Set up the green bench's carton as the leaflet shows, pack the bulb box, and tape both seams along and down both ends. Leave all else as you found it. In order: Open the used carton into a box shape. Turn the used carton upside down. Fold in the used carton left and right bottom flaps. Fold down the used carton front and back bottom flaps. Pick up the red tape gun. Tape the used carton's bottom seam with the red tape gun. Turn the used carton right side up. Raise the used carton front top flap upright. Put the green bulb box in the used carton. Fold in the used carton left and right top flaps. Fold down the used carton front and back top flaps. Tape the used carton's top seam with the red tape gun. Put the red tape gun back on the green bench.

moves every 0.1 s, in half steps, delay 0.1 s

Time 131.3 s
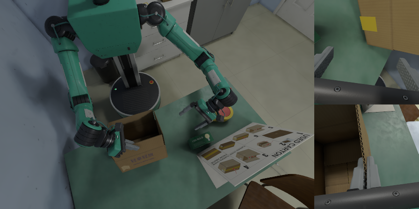C566 R476664265567574493528466410003e392676328 L536676301428561467431445547110e571680405

R510538465533500510500e538446481
R508544466533502510500e542444482
R509546470531502511500
R505544477524502509500
R503536489515502506500
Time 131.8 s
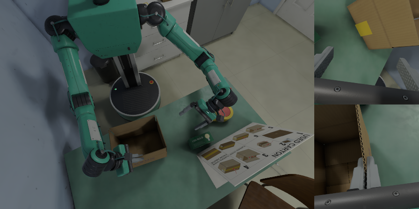C566 R480678256560579516529498404003e401662324 L536676301428561467431445547110e571680405

R499522496
hold
R497500503500500500500
R497498503
R498498501501500502540 L498498501500500500476
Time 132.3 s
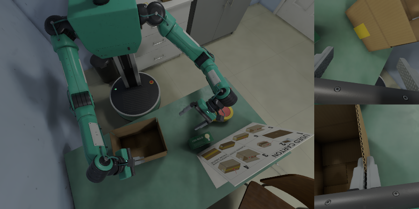C566 R480680255559579518529500404003e402661323 L536676301428561467431445547108e571680405

R498496501501500502540
R497496503500500500540
R497498503499500498540
R497498503500500500540
R497498503500500500540
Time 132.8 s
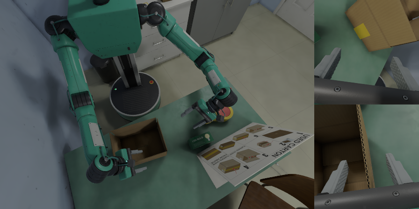C566 R480680255559579518529500404095e402660323 L536676301428561467431445547086e571680404

R499498503500500500526
hold
R492492501 L499496498499502498500
R471464495 L514488472496510489500
R448434488499500498500 L528476444496520480500
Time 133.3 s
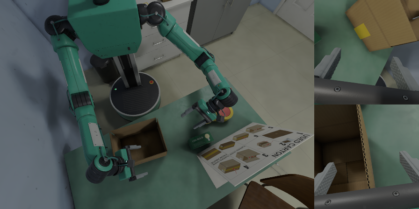C566 R476675254559579518529500404110e400659322 L538675296430564469431449552086e571678401

R430424485502498493500 L534470432494524477500
R422430488504498486500 L537472433494522475500
R420436493506498481500e461494490 L538476437494522475500
R420442495508498479500e465498495 L537478441494524475500
R451466497505500484500 L535490453494522475500
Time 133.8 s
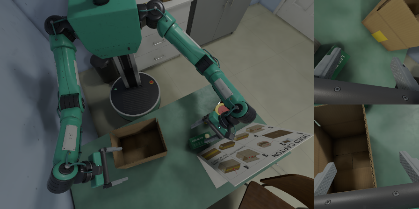C566 R456658250570568521529500404110e389657319 L549669279440578481436467569086e565659377

L534502468494522475500
R499498504 L530518484494524475500
L528528497494524475500
L523540507494522475500
L520548516494522477500
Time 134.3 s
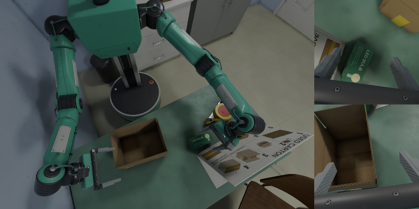C566 R456658250571567522529500404110e388658319 L556675275455588487446484582086e563652371

L519556525494524477500
L521560531494524477500
L521560531494524477500e511528528
L516558530495522478500e508530525
L508534518496512487500
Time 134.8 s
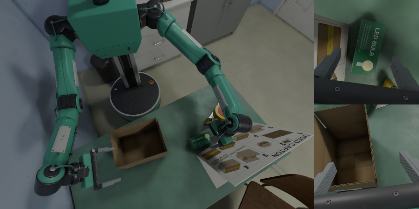C566 R456658250571567522529500404110e388658319 L562693283473596491464499593086e567659379

L501508508499504496500
L499496503
hold
hold
hold
L487528500
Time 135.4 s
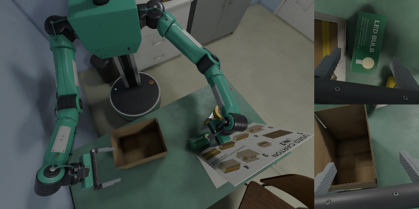C566 R456658250571567522529500404110e388658319 L562694283474596491465499594086e568659380

L477560499
L476566497
L480554496
L482550497
L485546499
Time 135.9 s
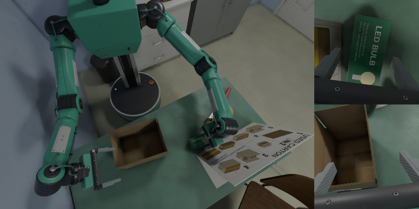C566 R456658250571567522529500404110e388658319 L557710282474596491465499594086e565666380

L490524501
L494506502
hold
hold
L499496503499500498468
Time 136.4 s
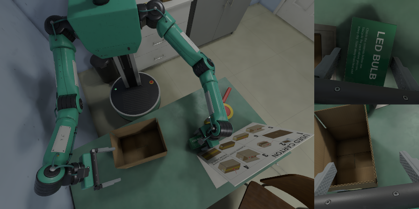C566 R456658250571567522529500404110e388658319 L556713282474596491465499594086e564667380

hold
hold
L496498501
hold
hold
hold
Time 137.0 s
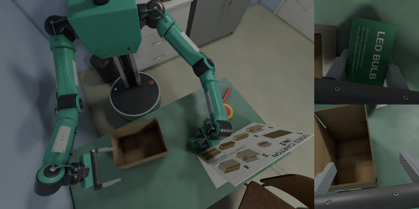C566 R456658250571567522529500404110e388658319 L556713282475596490465500593057e564667380

R470512497501500497500 L496462501
R441524494503500495500 L494424500
R425528491502500493500e443514500 L478406499501502502500
R428526492501498491500e443510500 L459408497
R430530492502498493500e446506501 L448410494501500502500
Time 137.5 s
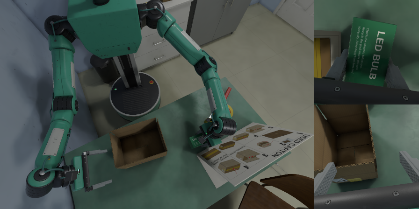C566 R442663248574564523530500405110e377662319 L552696281474596491466499594057e565661378

R437528494502500493500e452506501 L439412493501502504500
R459514497 L434414492
R485504501 L435416494501502502500
L437416495501502504500e485456467
L437414494e489440468
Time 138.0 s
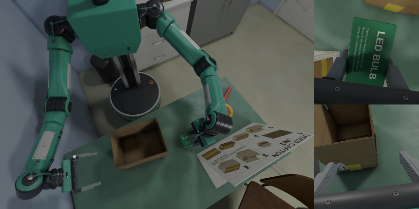C566 R433668246576561523530500404110e370663319 L535673279471595492467498594057e562653370

L437414494501500504500e490434470
L435414494e485432469
L437414494499502504500e484428470
L434414492e474434466
L437414494501502504500e471430470
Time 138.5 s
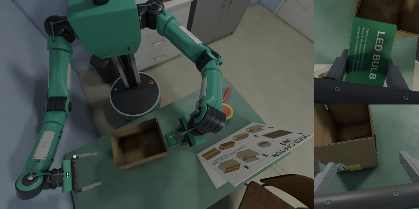C566 R433668246576561523530500404110e370663319 L518650276468595493468496595057e559634363

L437416494501502504500
L437414494e458438468
L435414494501502504500e455436471
L437414494e451436474
L437416494499502504500e450434477
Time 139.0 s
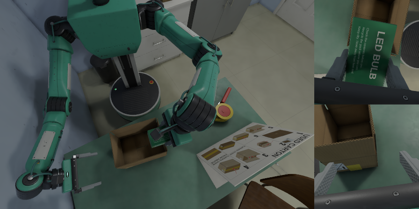C566 R433668246576561523530500404110e370663319 L498625273465594495471494595057e549616355

L437416495e447432480
L437420495
L429440496
L425474497500502500500
R499498503 L442528502499502498500
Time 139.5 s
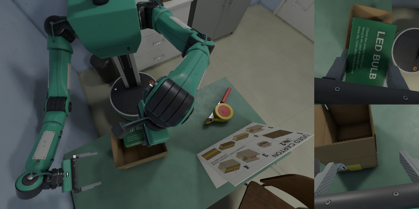C566 R433668246576561523530500404110e370663319 L481611272464593496472493596057e535603350

L463576508496500495500
L478600511496498493500
L483600512498498494500
L481600513498500494500
L481600513497500492500
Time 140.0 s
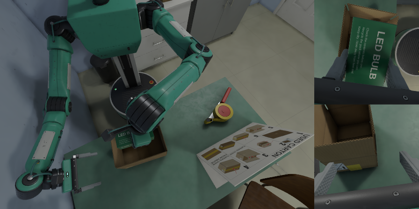C566 R433668246576561523530500405110e370663319 L474636273469595493471497596057e539616350

L481598513497498492500
L483590512498498494500
L490556508
L497516503
hold
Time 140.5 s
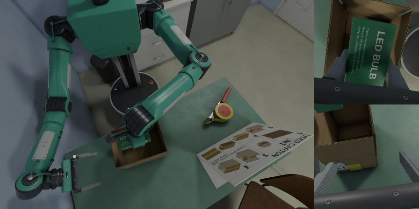C566 R433668246576561523530500404110e370663319 L470654275474596492470500595057e541626350

hold
hold
hold
R503498503 L503498503
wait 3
L504540505500502500500
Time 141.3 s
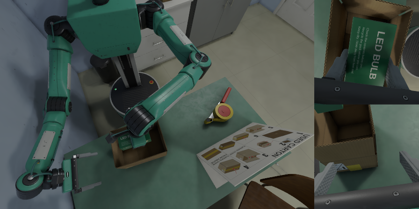C566 R433668246576561523530500404110e371663319 L470654275474596492470500595057e541626350

L508582506
L508598504
L503592503
L499588504
L499586504
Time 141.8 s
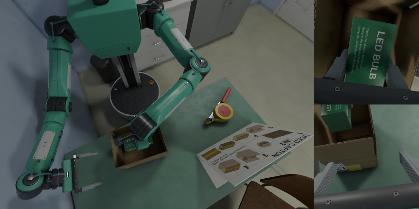C566 R433668246576561523530500404110e371663319 L471679275473596492470499596057e543638352

L501584504
L501588504
L501588502
L501582502
L501566504
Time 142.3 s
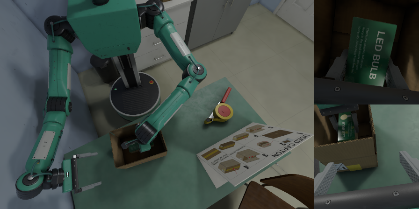C566 R433668246576561523530500404110e371663319 L471701275473596492470499595057e542650354

L499546504
L499530503
L501520502
L501510502499502498500
hold
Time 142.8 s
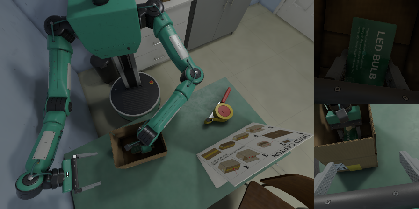C566 R433668247576561523530500404110e371663319 L471711275473596492470500595057e541654355

hold
L501498502500500500500
hold
hold
hold
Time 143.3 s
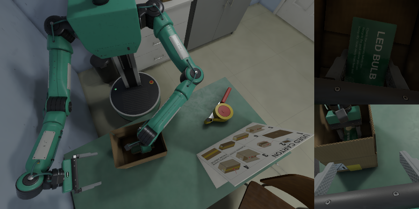C566 R433668246576561523530500404110e371663319 L471711275474596492470500596057e542654355

L501500502500500500519
hold
hold
hold
L499494503
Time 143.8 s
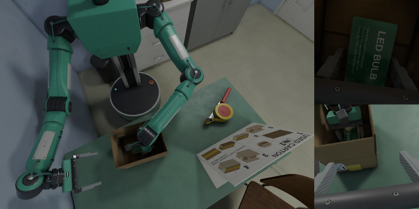C566 R433668246576561523530500404110e371663319 L471711275474596492470500596076e541654355

L499468503
L499436503
L501414502
L501408502
L501408502
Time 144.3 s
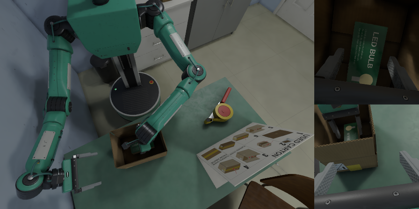C566 R433668246576561523530500404110e371663319 L471692275474596492470500596076e543646354

L501408502
L501406502
L501408502
L500408500
L500408500
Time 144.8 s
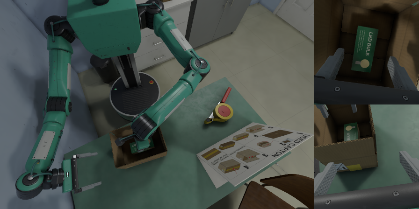C566 R433668246576561523530500404110e371663319 L472670275474596492471500596076e543634352

L499438503
L499476503
hold
L501500502
hold
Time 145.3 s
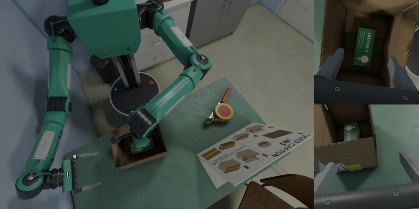C566 R433668246576561523530500404110e371663319 L471662275474596492471500596076e543630351

hold
hold
L499500503
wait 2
L501498504
hold
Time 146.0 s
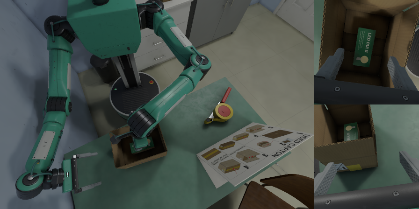C566 R433668246576561523530500404110e371663319 L471662276474596492471500596076e543630351

R506506506501500497500 L508494516497498505534
R521524512503500495500 L522484547493496517500
R535540518501500491500 L536474577490494527500
R540546520503500489500 L544468589489492531500
R530538515503502491500 L542468587489492531500
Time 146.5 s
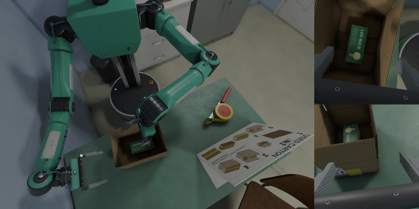C566 R440676249579556525530500405110e373670322 L478658289459590484466502594110e560635364

R515520508 L539468586489494531500
L541470585489494531500
L545478580490492533500
L549498564490492533500
R499498503 L551530534489494529500
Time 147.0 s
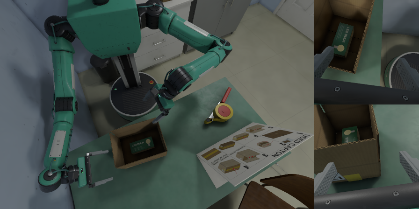C566 R442678250580554524529500404110e373672323 L490652310437572471459501591110e581644393

L549556501490494527500
L542572475494496521500
L537580460494496515500
L534582457494496513500
L527568468495498510500
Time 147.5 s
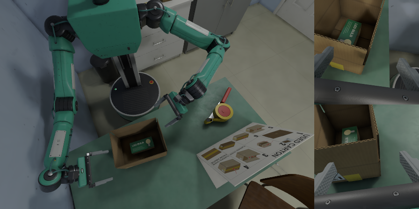C566 R442678250580554524529500404110e373672323 L503674303426556463455500589110e584656406

L516536484497498505500
hold
L496496501
R497498503
hold
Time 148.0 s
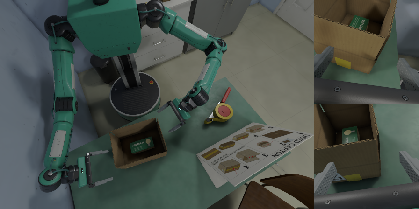C566 R442678250580554524529500404110e373672323 L504677301425555462454500589110e583659407

hold
R496498501 L496496501
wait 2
L498498501
hold
R499498504 L496498501
R518506509 L475504494
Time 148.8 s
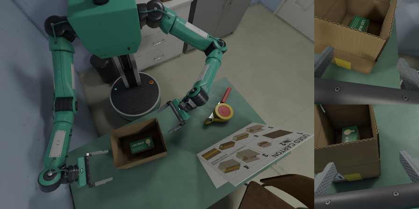C566 R441678250580554524529500404110e373672323 L504676301425555462454500589110e583659406

R541514516500498500500 L446510482
R554516518 L436512479
R556514517e536508507 L439512482e475510458
R548516518e535512511 L445512487506494506500
R544524517e527512510 L449514487513490515500
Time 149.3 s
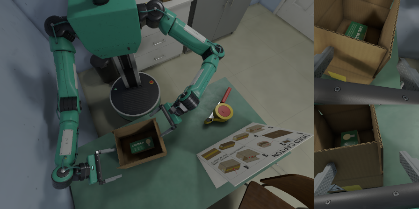C566 R453682253580554525530500405110e380675325 L491679296426554461453499588110e577662397

R531530511e518510509 L461518490519486519500
R521532506 L470520493521486520500
R515538495 L482520497523486520500
R513542483 L491520505525486519500
R514544472497502499500 L499520509528484520500
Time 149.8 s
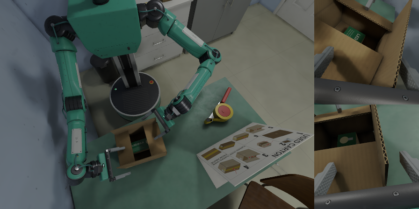C566 R460690254580554526530501405110e384675326 L484683293422548459444477579110e575666395

R513544470 L503518508527484518500
R506530481 L504514505521490512500
L502510506
hold
R496500501
